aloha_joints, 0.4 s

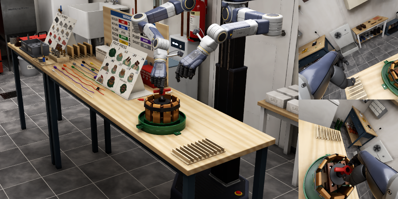R joints 4 70 -98 77 52 -47 36, 476 137 194, -1 -1 -100, 64 77 -1, 14, tips 15 26 124, 15 65 125, 7 45 63, -10 42 56, -22 42 51. L joints 77 89 -91 78 104 -52 1, 544 416 352, 0 -26 -96, -100 0 0, 31, tips 15 -15 124, 15 -78 125, 6 -43 74, -10 -41 66, -21 -39 60. Torso joints 786. Base. Camera 1646 1877 979, -49 -79 -37, -84 54 -1
[1.350, 1.561, -1.583, 1.363, 1.822, -0.903, 0.012, 0.32, 0.015, -0.015, 0.124, 0.015, -0.078, 0.125, 0.006, -0.043, 0.074, -0.010, -0.041, 0.066, -0.021, -0.039, 0.060, 0.074, 1.230, -1.713, 1.347, 0.901, -0.813, 0.630, 0.15, 0.015, 0.026, 0.124, 0.015, 0.065, 0.125, 0.007, 0.045, 0.063, -0.010, 0.042, 0.056, -0.022, 0.042, 0.051, 0.786, 0.000, 0.000, 0.000]

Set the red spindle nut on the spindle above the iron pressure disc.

[1.349, 1.560, -1.583, 1.361, 1.823, -0.904, 0.011, 0.32, 0.015, -0.015, 0.124, 0.015, -0.078, 0.125, 0.006, -0.043, 0.074, -0.010, -0.041, 0.065, -0.021, -0.039, 0.059, 0.056, 1.195, -1.698, 1.355, 0.773, -0.877, 0.807, 0.00, 0.017, 0.046, 0.119, 0.018, 0.046, 0.119, 0.007, 0.045, 0.063, -0.011, 0.042, 0.057, -0.021, 0.042, 0.051, 0.786, 0.000, 0.000, 0.000]
